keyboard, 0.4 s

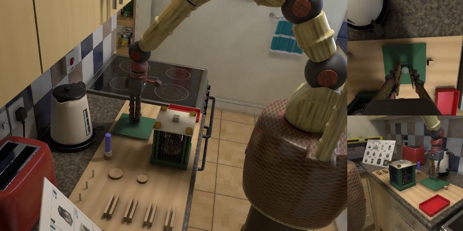R -76 748 1148, -1 100 0, 17 0 99, 24. Camera 1738, 6 54 84, 99 -11 0

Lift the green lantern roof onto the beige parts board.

> f1 s1 z20
